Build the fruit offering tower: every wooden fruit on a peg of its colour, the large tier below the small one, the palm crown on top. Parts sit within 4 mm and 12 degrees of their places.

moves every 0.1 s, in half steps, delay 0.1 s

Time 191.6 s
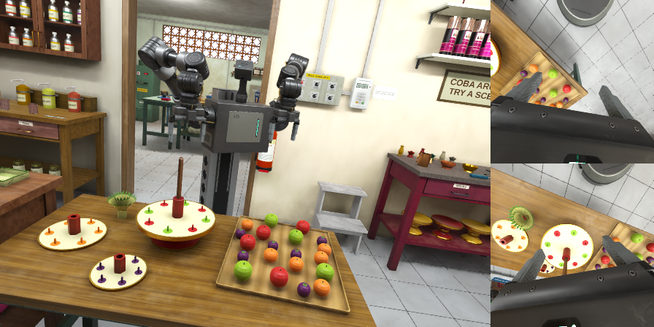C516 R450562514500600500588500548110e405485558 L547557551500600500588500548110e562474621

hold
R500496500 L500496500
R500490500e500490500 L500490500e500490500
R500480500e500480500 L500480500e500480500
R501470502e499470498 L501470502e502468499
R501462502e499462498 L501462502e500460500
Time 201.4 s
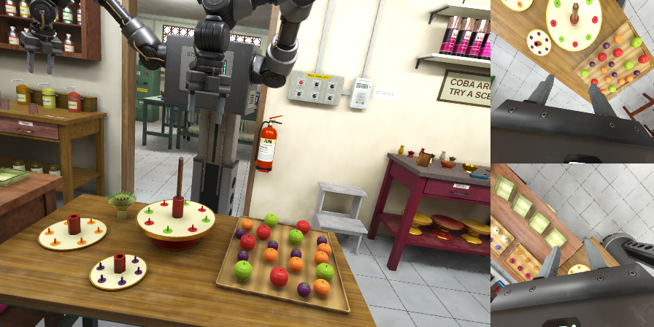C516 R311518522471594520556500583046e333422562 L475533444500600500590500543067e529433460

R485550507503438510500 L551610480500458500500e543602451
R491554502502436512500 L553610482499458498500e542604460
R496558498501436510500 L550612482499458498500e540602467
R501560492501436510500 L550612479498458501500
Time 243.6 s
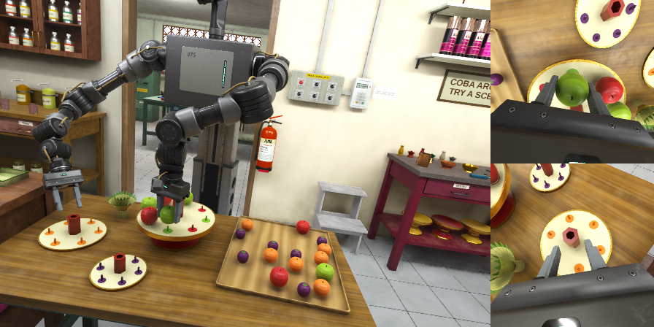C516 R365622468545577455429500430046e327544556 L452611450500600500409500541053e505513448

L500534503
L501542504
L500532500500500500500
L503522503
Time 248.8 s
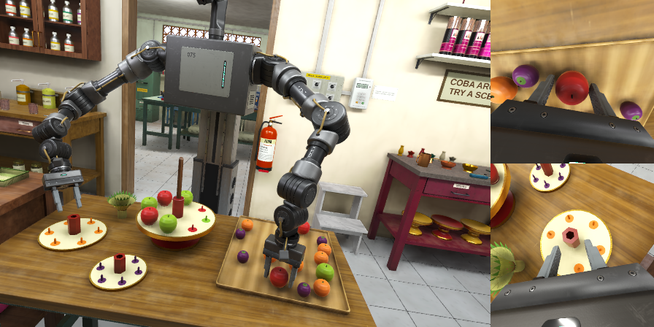C516 R365622468545577455429500430046e326545557 L541639426500600501410500545066e565521457

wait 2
L500498500500500500460
L500498500500500500460
L500500500500500500460
L500500500500500500460
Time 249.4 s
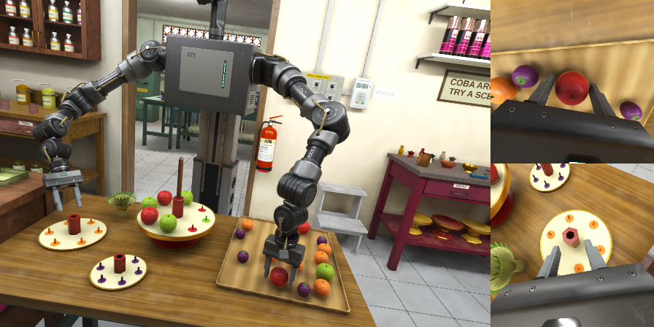C516 R365622468545577455429500430046e326545557 L541638426500600501410500545062e565521457

L500500500500500500490
L500500500500500500490
L498486501500500500490
L497462503
L483438517
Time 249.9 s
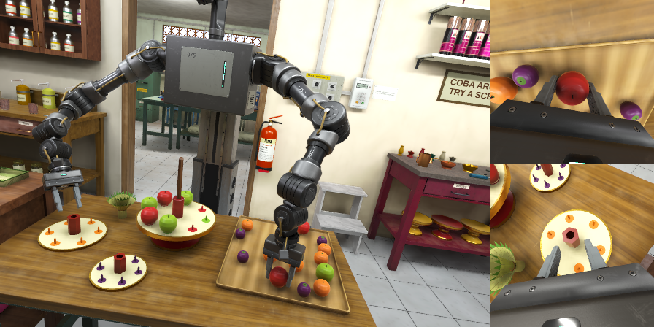C516 R365622468545577455429500430046e326545557 L541638426500600501410500545055e565521457

L463428539
L439430561500500500500
L426440573e505468493
L418450579e487480488
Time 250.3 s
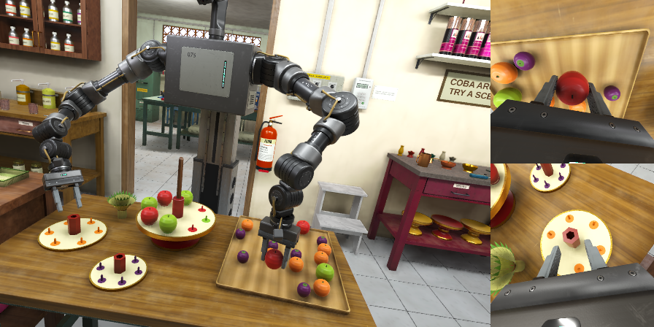C516 R365622468545577455429500430046e326545557 L536627431500600500410500545054e571513457

L415456582e473490483
L415460585e463498481
L413464586e449502477
L413466586e436506473
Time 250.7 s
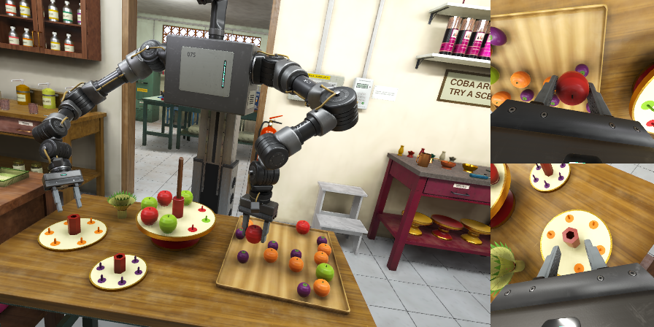C516 R365622468545577455429500430046e327544556 L518616448500600500410500544054e567510455

L413468583e422508472
L412468585e406510472
L411470587e392510474
L413474589e375512479
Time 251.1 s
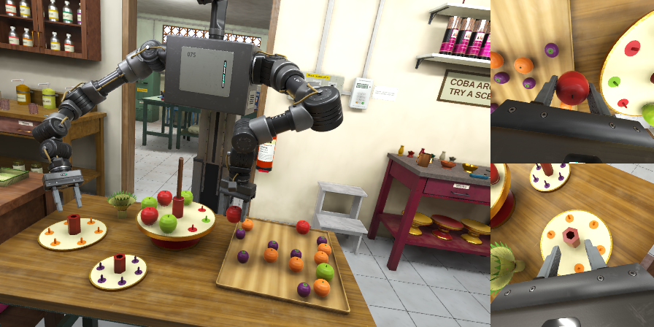C516 R365622468545577455429500430046e326544556 L501609465500600500410500545054e552511449

L411476587e360500482
L413486586e346494491
L419500584e353508506
L433518572e385528518
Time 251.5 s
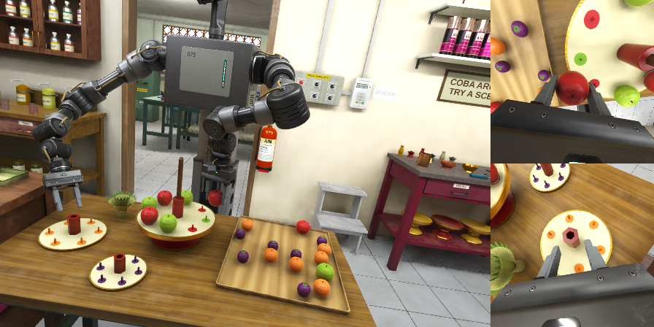C516 R365622468545577455429500430046e327544556 L484605482500600500411500545054e526512446

L453534550
L477536525
L492522509
hold
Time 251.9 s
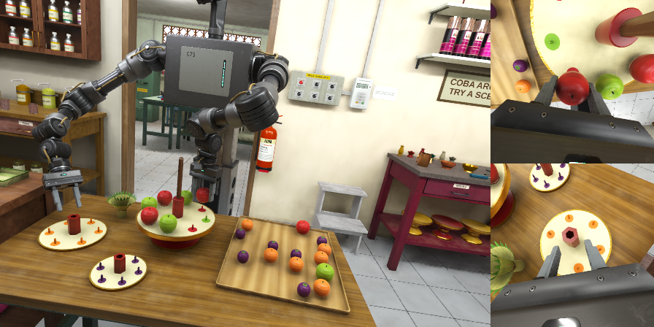C516 R365622468545577455429500430046e327544556 L473610493501600500410501544054e509518449

hold
hold
L501516502
L503534500
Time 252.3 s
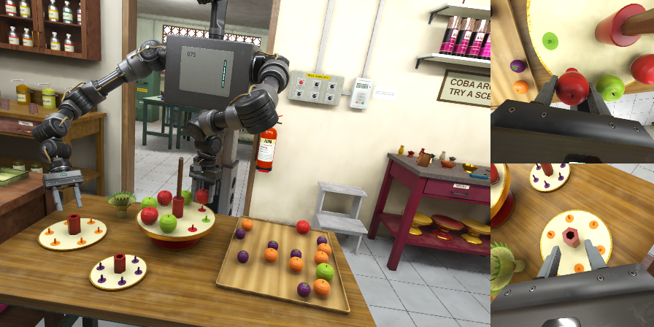C516 R365622468545577455429500430046e327544556 L473611493500600500410500545054e509519450

L503542500
L500534500
L501520502
hold
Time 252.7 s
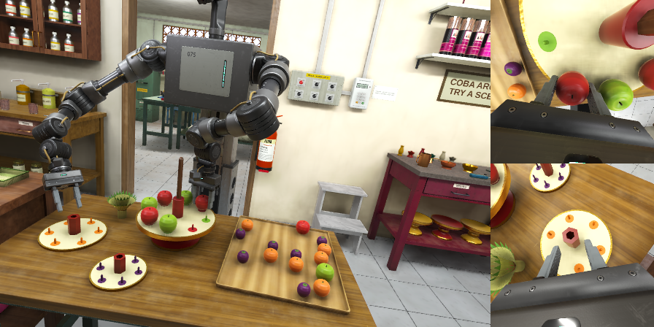C516 R365622468545577455429500430046e327544556 L473618493500600500410500544054e510524451

hold
hold
L500500500
hold
hold
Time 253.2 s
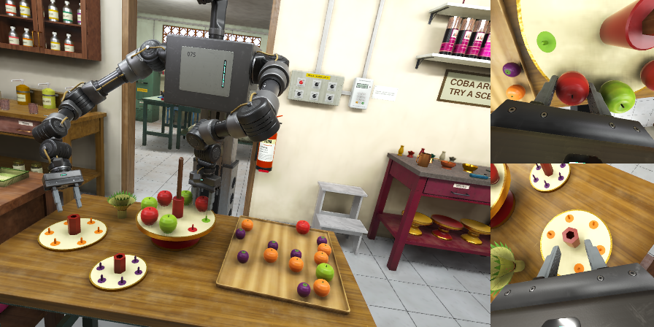C516 R365622468545577455429500430046e327544556 L473618493500600500410500545054e511524452

hold
L500500500500500500512
hold
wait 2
L500498500
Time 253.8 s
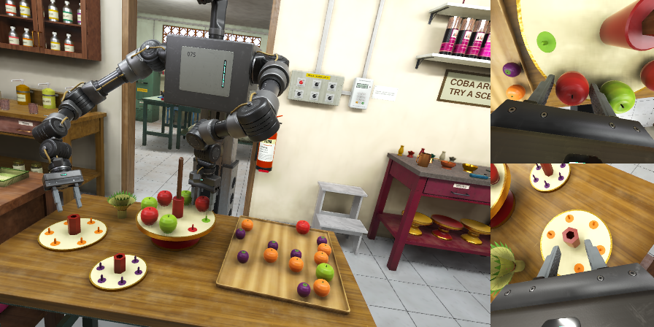C516 R365622468545577455429500430046e327544556 L473618493500600500410500545066e511524452

L501480502
L501456502
L516432500
L537422500e499422474
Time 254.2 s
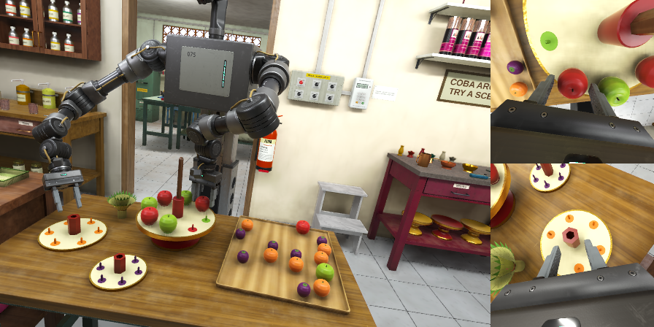C516 R365622468545577455429500430046e327544556 L474613493500600500410500545066e510522451

L573442496e532428473
L604474496
L622506496
L628520497e652532510
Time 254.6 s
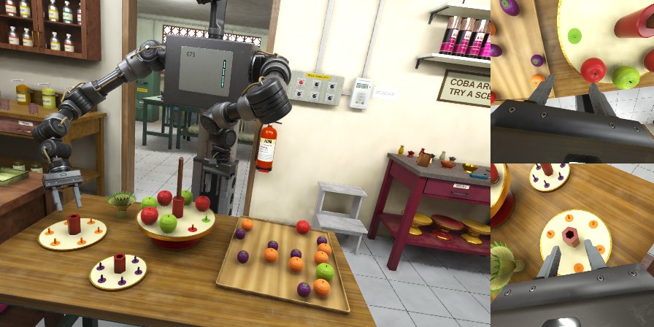C516 R365622468545577455429501430046e327544556 L488604493500600500410500545066e517510446

L625526500e666534523
L620526503e673526538
L620524509e676512554
L621524513e681504573
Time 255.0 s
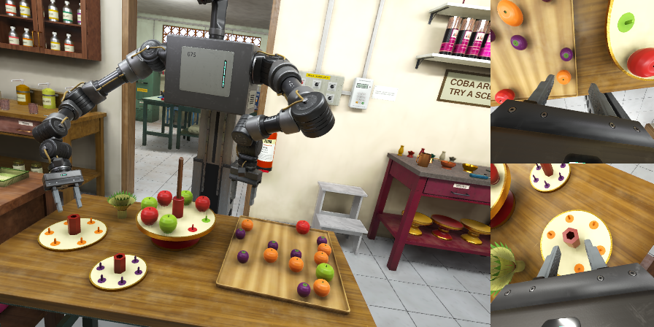C516 R365622468545577455429500430046e327544556 L510608492500600500410500544066e548516450

L622522518e681494594
L622520521e679484614
L623518525e667470631
L621516529e647458638
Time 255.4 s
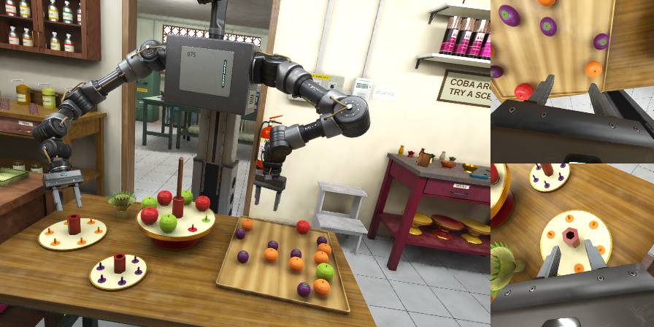C516 R365622468545577455429500430046e327544556 L533612496500600500410500544066e583515467

L619516530e622450635
L619520533
L615526531
L608534529
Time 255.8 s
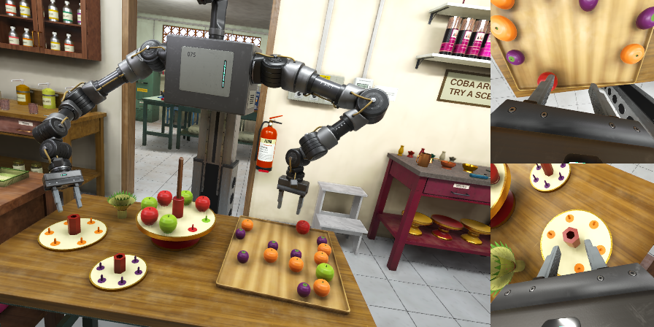C516 R365622468545577455429500430046e327544556 L560616502501600500410500544066e608507492

L587544523
L558550516
L529538507
L510518502
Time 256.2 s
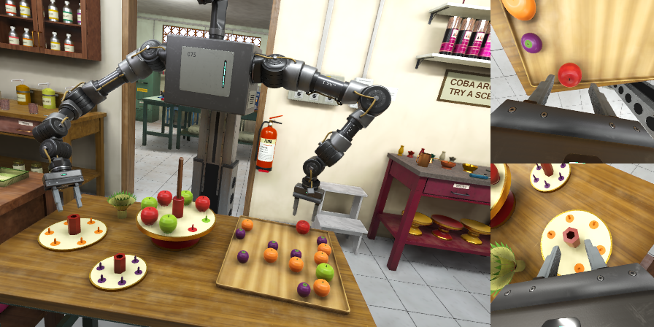C516 R365622468545577455429500430046e327544556 L575625507500600500410500544066e614502503

hold
hold
hold
L500528500
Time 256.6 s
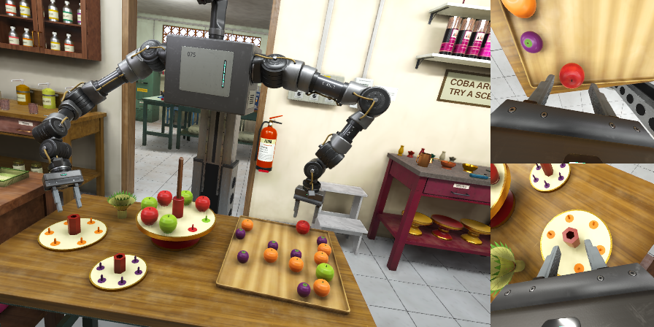C516 R365622468545577455429500430046e327544556 L576626507500600500410500545066e613504503

L500554500
L500566500e478554480
L500554500
L500532500
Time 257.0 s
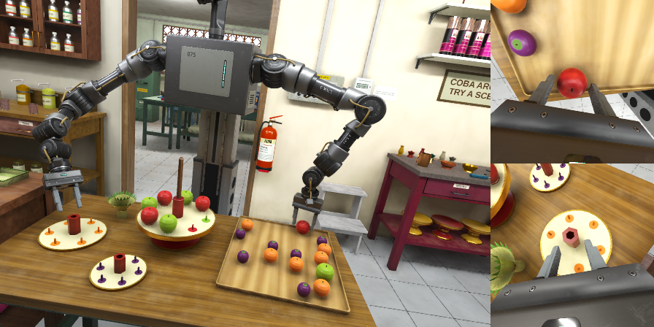C516 R365622468545577455429500430046e327544556 L576636507500600500410500545066e610510499

L500512500
hold
hold
L500500500
L500500500500500500460
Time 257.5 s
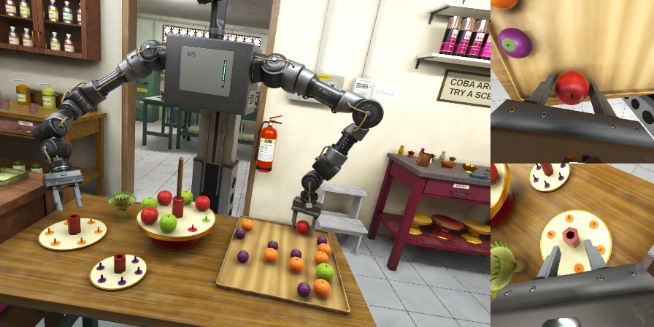C516 R365622468545577455429500430046e327544556 L576639507500600500410500545066e609514499

L500500500500500500460
L500500500500500500460
L500500500500500500490
L500500500500500500490
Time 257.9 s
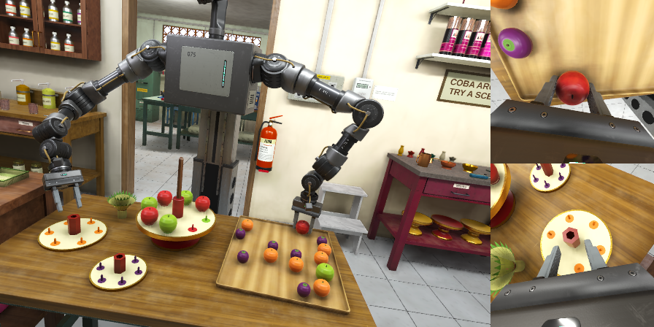C516 R365622468545577455429500430046e327544556 L576639507500600500410500545054e609514499

L500500500500500500490
L499486498500500500490
L496462498
L478442490
L451432479
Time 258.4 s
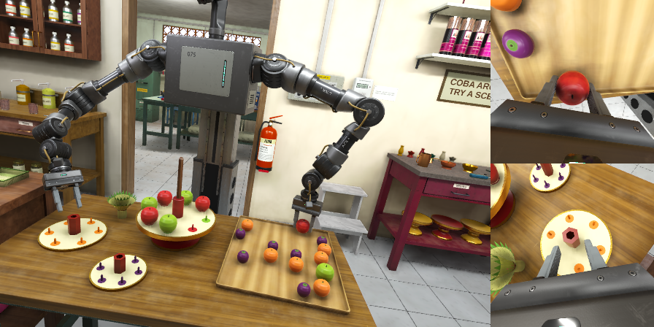C516 R365622468545577455429500430046e327544556 L576636506500600500410500544053e610511499

L422436463
L407444455500500500500
L398456450
L395460450e439530412
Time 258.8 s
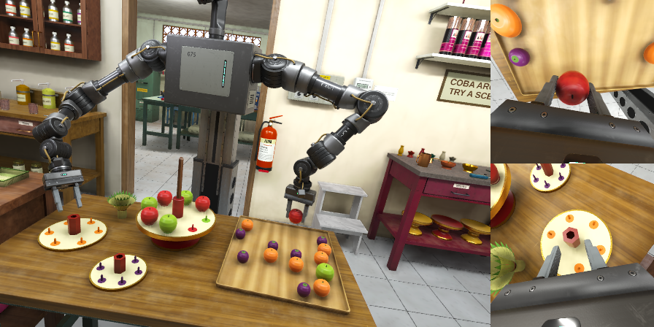C516 R365622468545577455429500430046e327544556 L563623501500600500410500544053e609508497

L392464449e421532397
L394468448e406528391
L392470449e392524393
L391472448e383514395
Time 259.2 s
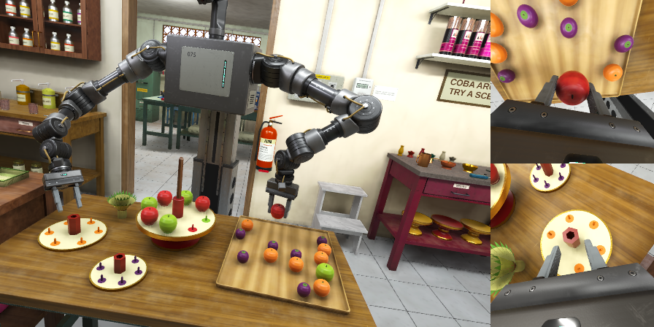C516 R365622468545577455429500430046e327544556 L545617492500600500410500545053e596514479

L391472451
L392474449
L392474449
L392474449
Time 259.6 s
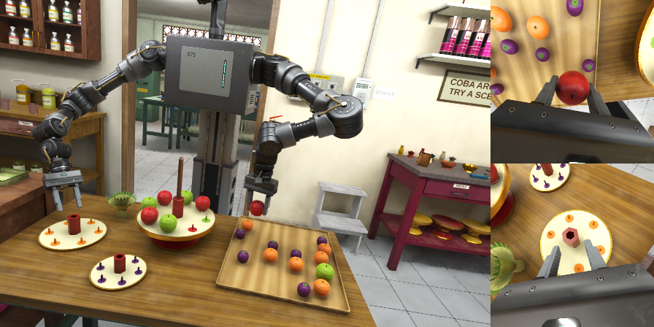C516 R365622468545577455429500430046e327544556 L524611482500600500411500545053e573516460

L391476451
L389478449
L391480448e394480467
L390482446e391468469
